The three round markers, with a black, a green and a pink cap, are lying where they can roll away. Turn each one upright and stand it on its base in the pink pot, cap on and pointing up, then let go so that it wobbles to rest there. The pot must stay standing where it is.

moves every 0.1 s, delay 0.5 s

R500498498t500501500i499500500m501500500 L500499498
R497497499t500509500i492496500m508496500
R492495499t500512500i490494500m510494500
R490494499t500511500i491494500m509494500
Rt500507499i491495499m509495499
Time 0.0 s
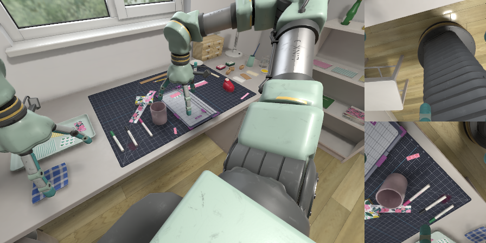C545 R498593373500600500437500422142t500418647i571541647m429541647e562515350 L420587302500600500563500578142t500582647i571459647m429459647e387538240

Rt500506500i491495500m509495500
Rt500505500i491495500m509495500
Rt500506500i490494500m510494500
Rt500507500i490494500m510494500
Rt500508500i490494500m510494500
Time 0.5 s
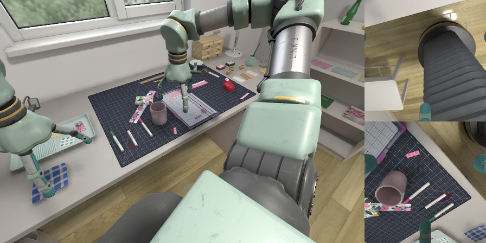C545 R496592373500600500437500422122t500431647i560534647m440534647e560514350 L420587302500600500563500578142t500582647i571459647m429459647e387538240

Rt500508500i490494500m510494500
R500497497t500508500i490494500m510494500
Rt500508500i490494500m510494500
R501497497t500509500i489494500m511494500
Rt500512500i489494500m511494500
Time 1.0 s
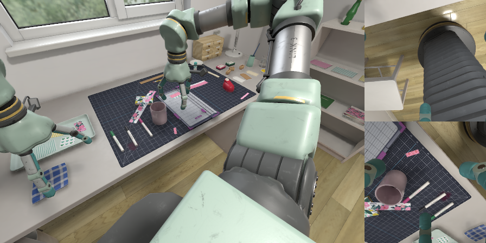C545 R495592373500600500437500422092t500441647i545526647m455526647e560513350 L420587302500600500563500578142t500582647i571459647m429459647e387538240

Rt500512500i489494500m511494500
Rt500512500i493496500m507496500
Rt500512500i495497500m505497500
Rt500513500i496498500m504498500
Rt500503499i495497498m505497498
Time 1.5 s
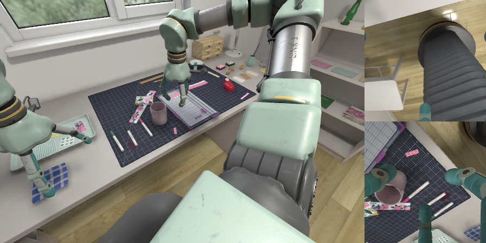C545 R496591373500600500437500422059t500455647i529517647m471517647e560513350 L420587302500600500563500578142t500582647i571459647m429459647e387538240

Rt500508497i486492494m514492494
Rt500503499i497498499m503498499
R500498498t500510497i492495496m508495496
R499498497500499501500t500500502i507504503m493504503
R499498496499498503500t500499502
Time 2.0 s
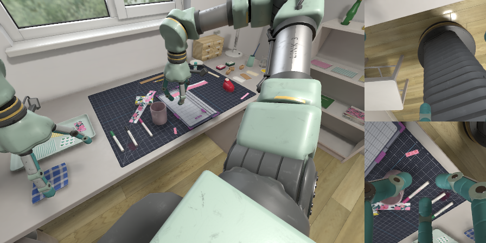C545 R496591373500600500437500422031t500475647i519511647m481511647e560513350 L420587302500600500563500578142t500582647i571459647m429459647e387538240

R498497495497497505500e503502500
R497496494496497506500e504501499
R496496494496496508500e504500498
R494495492495495509500e507502498
R493494492495494512500e509504498
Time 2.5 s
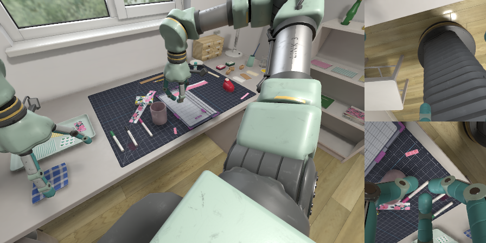C545 R495591373500600499438499422018t500480646i513508645m487508645e560513350 L420587302500600500563500578142t500582647i571459647m429459647e387538240

R491492491495493514500e511505498
R489490491495493516500e512505497
R487488491495492518500e513507497
R486486491495492520500e514508497
R484483492496493523500e515510497
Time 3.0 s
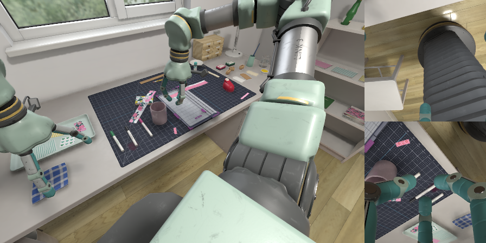C545 R493590370489599493443488419026t500479647i518511647m482511647e563514349 L420587302500600500563500578142t500582647i571459647m429459647e387538240

R482480494497493525500e516511496
R481477496498494527500e517513496
R480473499500495529500e516515497
R479469502502497530500e517517497
R480467506503498531500e516519498
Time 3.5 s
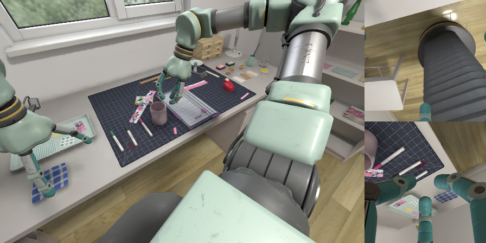C545 R487586367465592483458469415026t500479647i518511647m482511647e569517347 L420587302500600500563500578142t500582647i571459647m429459647e387538240

R481465510505500532500e515521498
R483463515506503533500e515522498
R486461519507506532500e513524499
R489461524508509531500e512526500
R492463529509511529500e510527501
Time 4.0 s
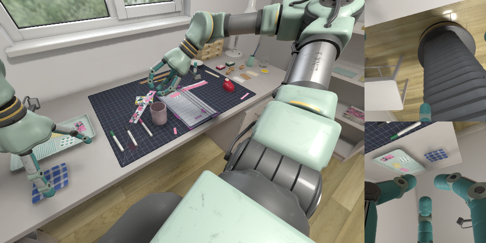C545 R477575367432570478481455412026t500479647i518511647m482511647e577522345 L420587302500600500563500578142t500582647i571459647m429459647e387538240

R494466533509514527500e505528504
R497471537508517524500e504529504
R500476539507519521500e502530505
R502483540506520517500e499529506
R502490539505520513500e497528507
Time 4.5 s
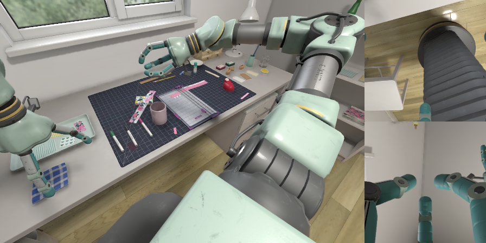C545 R470558376406533489496460409026t500479647i518511647m482511647e584530344 L420587302500600500563500578142t500582647i571459647m429459647e387538240

R501499538503520508500
R498507535501519503500
R495514531500518499500
R492521525499515495500
R489526518498512491500
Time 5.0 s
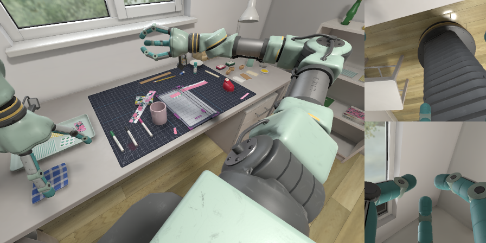C545 R468547393401501516484468407026t500479647i518511647m482511647e586542345 L420587302500600500563500578142t500582647i571459647m429459647e387538240

R485531510497508487500
R480535502496504483500
R475538493496499480500e476513515
R472541488497495477500e472510516
R471543485498492473500e468506517
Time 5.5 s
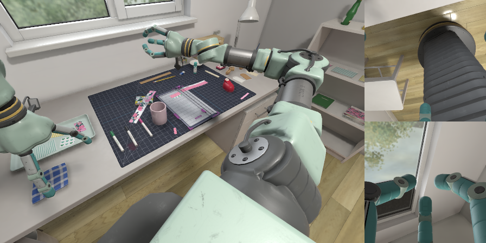C545 R467552409409499541461469413026t500479647i518511647m482511647e582552348 L420587302500600500563500578142t500582647i571459647m429459647e387538240

R472545485500490470500e462505518
R476544486502488468500e461503517
R481541489503487468500e459501516
R485536490504486468500e460498514
R488531489504485469500e458496513
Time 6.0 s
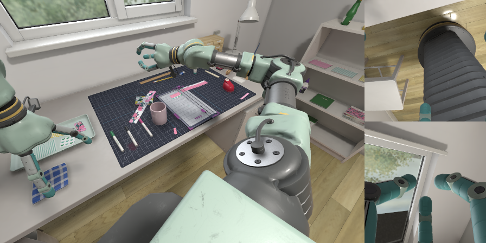C545 R458569410413526543451477416026t500479647i518511647m482511647e574558354 L420587302500600500563500578142t500582647i571459647m429459647e387538240

R491525488505483470500e460492511
R494519487505482472500
R497513487505481473500
R499508487504481474500
R500503488504480476500
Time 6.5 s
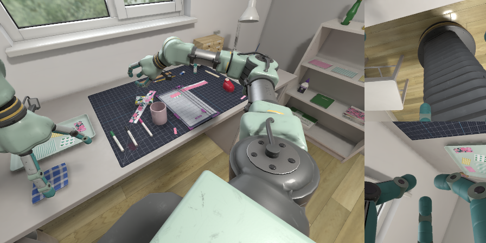C545 R449589405428562529463500407026t500479647i518511647m482511647e559559360 L420587302500600500563500578142t500582647i571459647m429459647e387538240

R501500489504480477500e465485503 Le501502502
R503496490504481479500
R504493491504481480500
R504490492504482482500
R504488493504483483500
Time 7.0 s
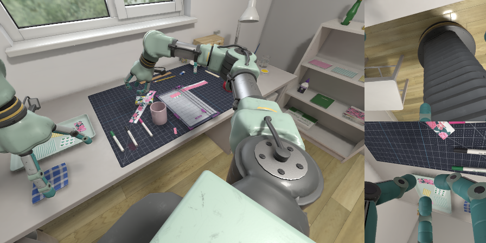C545 R447597399452586518493516402026t500479647i518511647m482511647e543555364 L420587302500600500563500578142t500582647i571459647m429459647e387538240

R504487494503484485500
R504487494503486486500
R504487495503487488500e479486498
R504488496502489489500
R504488497502490491500
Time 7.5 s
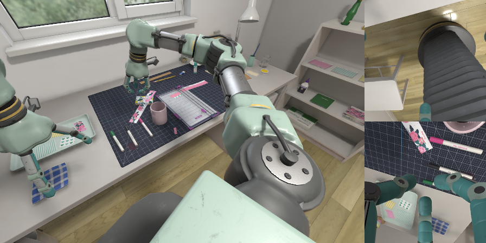C545 R449596396476596512527519406026t500479647i518511647m482511647e531549365 L420587302500600500563500578142t500582647i571459647m429459647e387538240

R503490497501492492500
R503491498501493494500
R502493498501495495500
hold
R501496498
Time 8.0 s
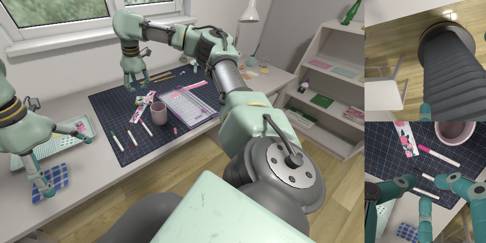C545 R452591395492599513549515414026t500479647i518511647m482511647e523543364 L420587302500600500563500578142t500582647i571459647m429459647e388538240

R500497498
hold
hold
hold
R498507499500499500500
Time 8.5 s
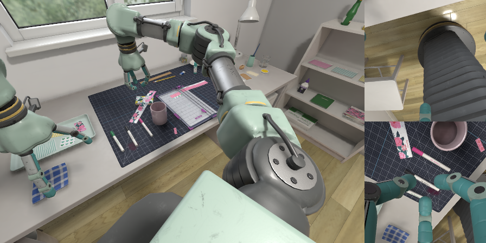C545 R453589394499599514557512419026t500479647i518511647m482511647e520540364 L420587302500600500563500578142t500582647i571459647m429459647e388538240

R495516501
R490529503
R487538505
R485545505
R485547505
R486547504
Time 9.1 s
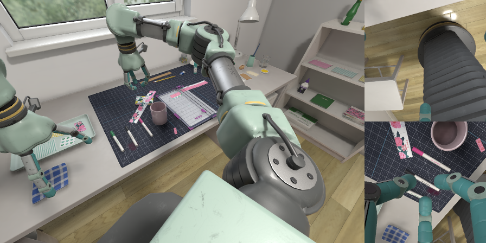C545 R452590395499599514557512419026t500479647i518511647m482511647e520540364 L420587302500600500563500578142t500582647i571459647m429459647e388538240

R487547504501500500500
R488547504e481526494
R490546503e480526494
R493540502e484523494
R496531500e488518495
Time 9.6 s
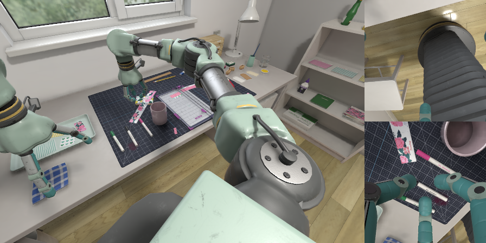C545 R446608397499599513558511419026t500479647i518511647m482511647e514550364 L420587302500600500563500578142t500582647i571459647m429459647e388538240

R498517499
hold
hold
hold
R503505505499503502500
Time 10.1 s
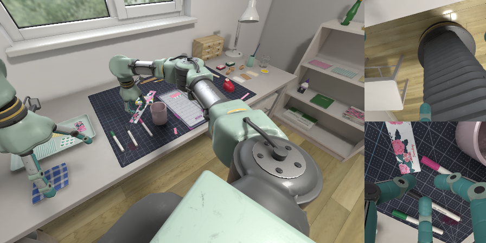C545 R442628399499599514558512419026t500479647i518511647m482511647e507561362 L421587302500600500563500578142t500582647i571459647m429459647e388538240

R504513511498507505500
R505525512497508505500
R504532509498507505500
R502535503
R501532500
R500523499500501501500
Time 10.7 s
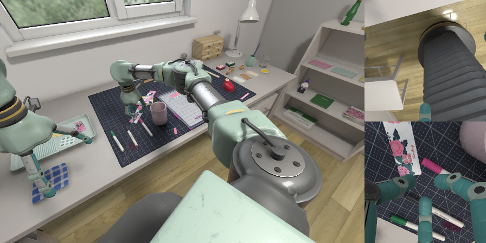C545 R441632400499599514557512419026t500479647i518511647m482511647e506563361 L421587302500600500563500578142t500582647i571459647m429459647e388538240

R500514498
R501506498
hold
hold
hold
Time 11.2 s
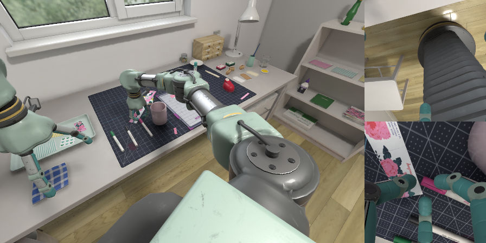C545 R442645404494599511549512414026t500479647i518511647m482511647e505571360 L421587302500600500563500578142t500582647i571459647m429459647e388538240

Rt500505500i497498500m504498500
Ri496498500
Rt500505500i496498500m504498500
Rt500505500i496498500m504498500
Rt500505500i496498500m504498500
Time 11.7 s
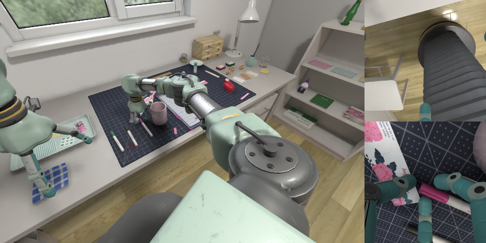C545 R442649404493599511548513413026t500479647i518510646m482510647e504574359 L420587302500600500563500578142t500582647i571459647m429459647e388538241

Rt500505500i496498500m504497500
Rt500502499i498499499m502499499
Rt500504497i494497496m506497496
R501500499t500505497i493496496m508496496
hold
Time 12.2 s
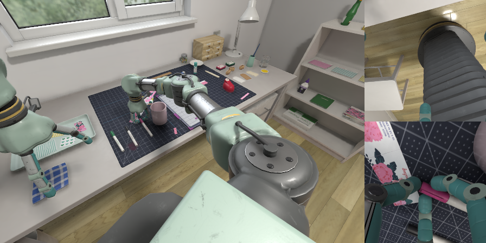C545 R442649404493599511548512413015t500486647i514508647m486508647e504574359 L420587302500600500563500578142t500582647i571459647m429459647e388538241

Ri494497497m506497497
hold
hold
hold
R499493499504500502500
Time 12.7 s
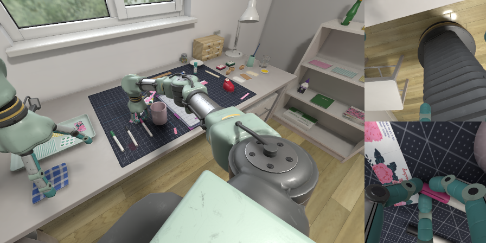C545 R442649404493599511548512413011t500488646i513507646m487507646e504574359 L421587302500600500563500578142t500582647i571459647m429459647e388538241

R498487499508500505500
R497480499513500509500
R496476498516500511500
R496474496517499513500
R496474494517499513500i494499498
R498475493517499514500
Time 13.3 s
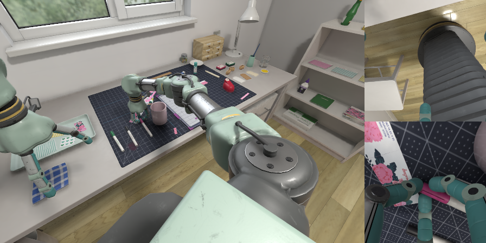C545 R442649404493599511548513414011t500488646i513507646m487507646e504574359 L421587302500600500563500578142t500582647i571459647m429459647e388538240

R498476492517499514500e528497503 L500499499
R500477491517499514500m506497497e526499502
R501478489518499513500
R502479488518499513500m507498497
R502480487518499513500
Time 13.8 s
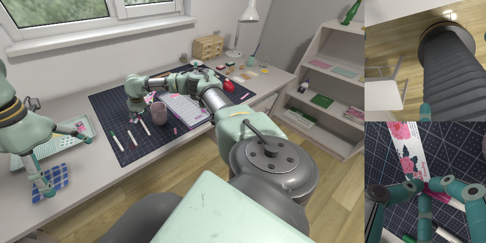C545 R440640404478592533545539420010t500489646i512506645m488507646e519570363 L420587302500600500563500578142t500582647i571459647m429459647e387538240

R503481487517498514500
R504481486517498514500
R505475488514498511500
R505465491512499508500
R508451495511499506500
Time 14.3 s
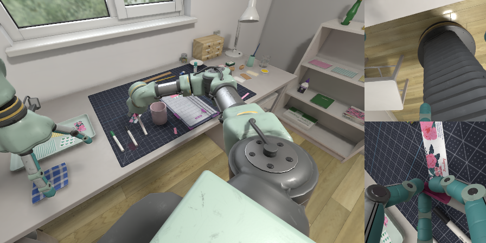C545 R439630401461574554535567434010t500489646i512507646m488507646e531570364 L420587302500600500563500578142t500582647i571459647m429459647e388538240

R513442498513499507500t500502499i494498497
R521438502515498508500
R528439505516498508500
R535445510517497509500i494498497
R539451513518497509500
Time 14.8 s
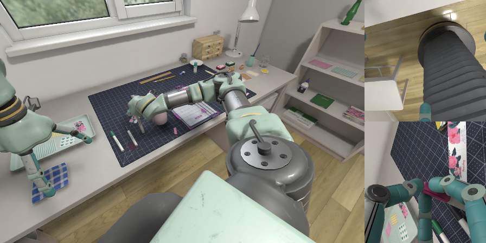C545 R441620397448552568523585452009t500490646i512507646m488507646e540573363 L420587302500600500563500578142t500582647i571459647m429459647e387538240

R543465515519497510500
R543476516519498510500
R536490512517498509500
R527498508514498507500
R515502503t500501499
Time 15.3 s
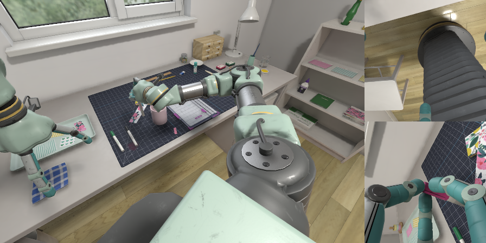C545 R450595399442531575514595472009t500490645i512507646m488507646e553566361 L420587302500600500563500578142t500582647i571459647m429459647e388538241

R506501501504499502500
hold
hold
Rm507498497
hold
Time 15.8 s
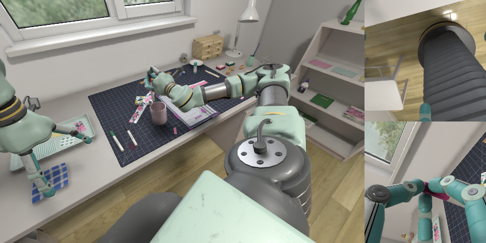C545 R466585405437503577501600498009t500490645i512507645m488507646e570563355 L420587302500600500563500578142t500582647i571459647m429459647e387538240

R500499499
R499504500496500499500
R498511501492500498500
R497526501491500498500
R498539500493500498500
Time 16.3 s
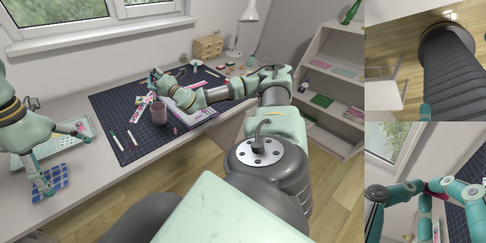C545 R467586406436499577499600501009t500490645i512507645m488507646e572563355 L420587302500600500563500578142t500582647i571459647m429459647e387538240

R499551499496500499500t500501500e485516505
R500553499
R500546499
R500537498
R500525497
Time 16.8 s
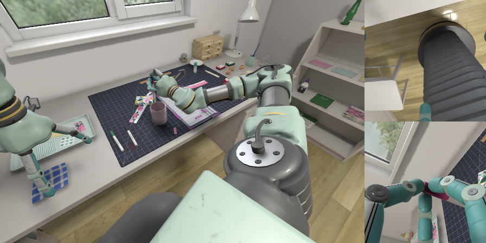C545 R467590406436505577501600494009t500490645i512507645m488507645e571564355 L420587302500600500563500578142t500582647i571459647m429459647e387538240

R501516498
hold
R501502499
hold
hold
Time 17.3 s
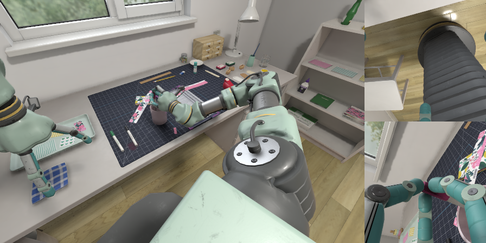C545 R466611407436508576502600490009t500489646i512507645m488507645e565571356 L420586302500600500563500578142t500582647i571459647m429459647e387538240

Ri495499498m505499498
Rt500501500i498500500m502500500
Rt500499500i501500500m499501500
Rt500498500i502501500m498501500
Rt500497500i503502500m497502500
Rt500496500i504503500m497502500
Rt500493500m497503500
Ri503502500m497502500
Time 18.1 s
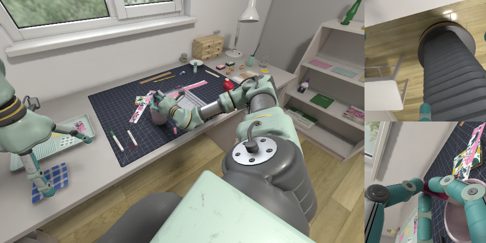C545 R467615407436508576502600491011t500488646i512506646m487507646e564573356 L420586302500600500563500578142t500582647i571459647m429459647e387538241

Ri502502501
Rm498501501
R500496499
R500488498t500499500
R499477499498500499500
R498469498494501495500
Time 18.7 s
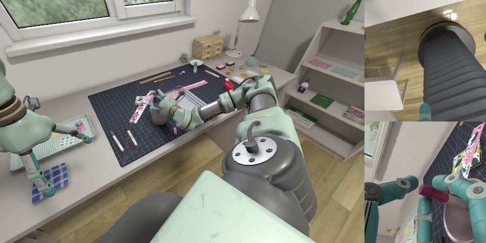C545 R467616406436509576502600490023t500481646i517509646m483510646e564573356 L420586302500600500563500578142t500582647i571459647m429459647e387538240

R496465498489501491500
R494470496485500488500
R490475494483500487500
R487483492483500486500
R483489490483500486500
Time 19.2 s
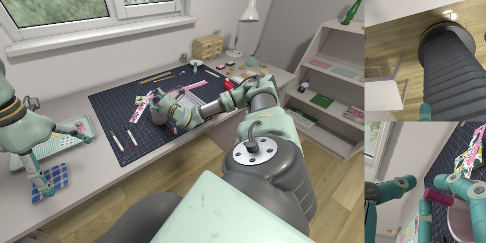C545 R467613406436509576502599490026t500479646i518511647m482511647e565572356 L420586302500600500563500578142t500582647i571459647m429459647e387538240

R479494489483500486500
R476498488482500486500
R472502486482500486500e458490514
R469506484482501486500
R467511483483501486500
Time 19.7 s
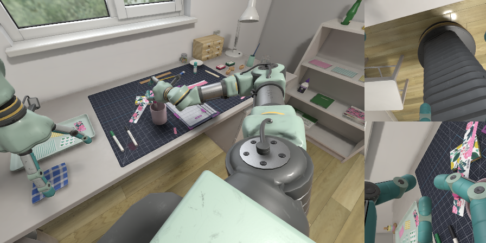C545 R463602406441534573517594470026t500479646i518511647m482511647e566563357 L420586302500600500563500578142t500582647i571459647m429459647e387538241

R465515483483501486500
R464519482483501487500
R463521482483501487500
R464524482484501487500
R465528483484501486500
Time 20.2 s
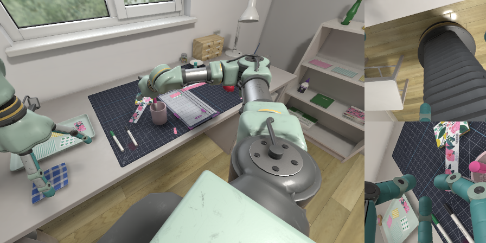C545 R453603401451563560535578448026t500479646i518511647m482511647e552559362 L420586302500600500563500578142t500582647i571459647m429459647e387538240

R467531484484501486500
R470534486484501487500
R474536488484501487500
R480536491484501487500
R486530493486500489500
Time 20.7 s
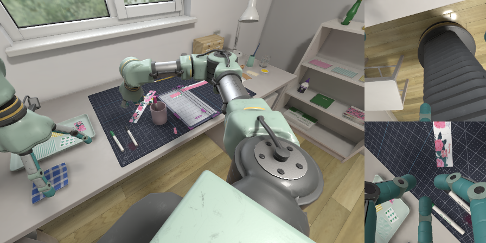C545 R438612393466584542548553430026t500479646i518511647m482511647e528557365 L420586302500600500563500578142t500582647i571459647m429459647e388538240

R493522495489500492500
R498512497494500495500
hold
hold
hold
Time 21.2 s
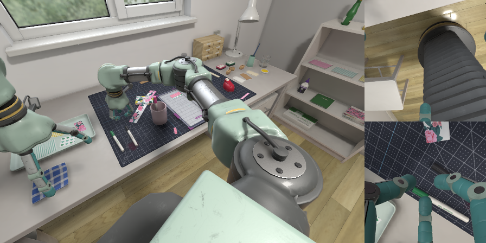C545 R426628388486597519555524420026t500479646i518511647m482511647e503561361 L421586302500600500563500578142t500582647i571459647m429459647e388538241

hold
R503505502
R506512506
R508522507501501500500
R507527505
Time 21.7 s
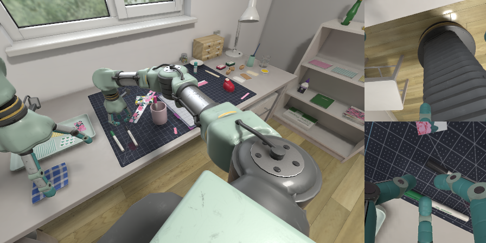C545 R425634387494599509556511418026t500479646i518511647m482511647e495565357 L421586302500600500563500578142t500582647i571459647m429459647e388538241

R504527501
R502523499
R500515499
R501510498
R501504499
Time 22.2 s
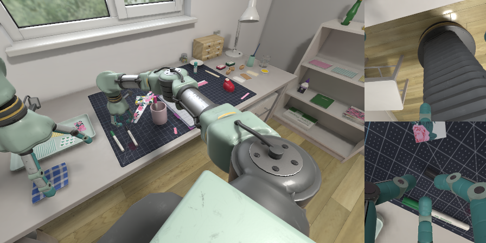C545 R426640389494599510556512418026t500479646i518511647m482511647e495567357 L421586302500600500563500578142t500582647i571459647m429459647e388538241

hold
hold
hold
Rt500504500i496497500m505498500
hold
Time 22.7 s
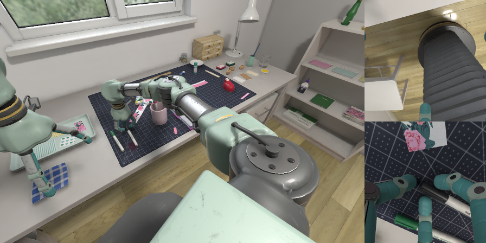C545 R427648389494599510555512418026t500479646i518511647m482511647e494573356 L421586302500600500563500578142t500582647i571459647m429459647e388538241

Rt500504500i495497500m505497500
Rt500504501i495497500m505497500
Rt500504501i495497500m505497500
Rt500505500i499500500m501500500
Rt500506499
Rt500503498i494497497m506497497
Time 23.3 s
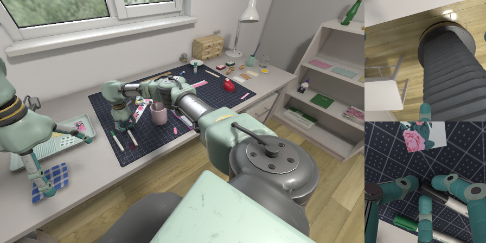C545 R427649389493599510555512418019t500482646i515508647m485509647e494573356 L421586302500600500563500578142t500582647i571459647m429459647e388538241

Rt500505497i490494495m511494495
Ri490494495
Ri491496496m509496496
hold
R500499498
hold
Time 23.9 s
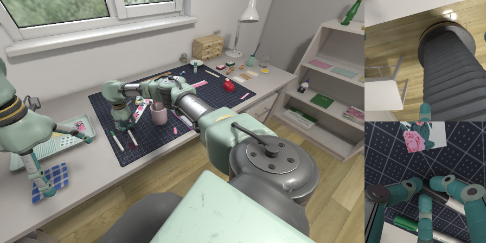C545 R427649389494599510555512418012t500487647i513507647m487508647e494573356 L421586302500600500563500578142t500582647i571459647m429459647e388538241

hold
R500494498504500503500
R501488498508500506500e515492509
R501480498513499509500
R502476496516499511500
R503474494517499513500
R503474493517499513500
R504475492517499513500
R504476491518499513500
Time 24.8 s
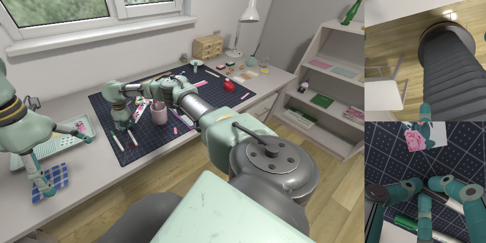C545 R427648389491599514555516418011t500488646i512506647m487506647e497572357 L421587302500600500563500578142t500582647i571459647m429459647e388538241

R505477489518499513500i490498496m509498496
R506478488518499513500
R508479487518499513500
R508480487518498514500
R509482486517498514500
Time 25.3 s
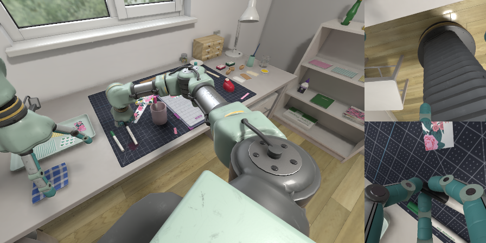C545 R427638388474589537551545427011t500488646i512506647m487506647e511568362 L421587302500600500563500578142t500582647i571459647m429459647e388538241

R509482486517498513500
R510477488514498511500
R510469492512499509500
R514459499510499508500
R519452504510499507500
